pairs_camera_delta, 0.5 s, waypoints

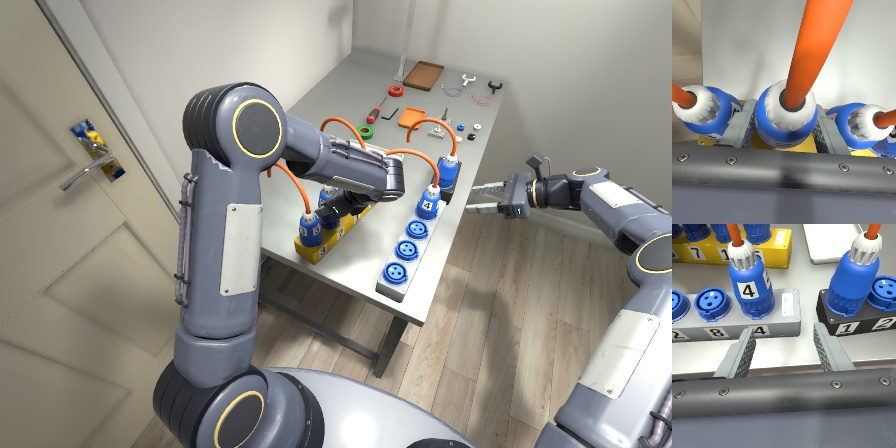R 350 -62 787, -73 4 68, 46 -70 54, 60. L -20 -49 779, -51 16 85, 62 -62 49, 54. Camera 698, 0 -62 -79

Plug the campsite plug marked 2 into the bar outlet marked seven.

R: position x=+0 y=+0 z=+0 rotation rx=+0.2 ry=-0.1 rz=+0.0 | L: position x=+0 y=+16 z=+19 rotation rx=+0.0 ry=+0.1 rz=+0.0 grip=-10
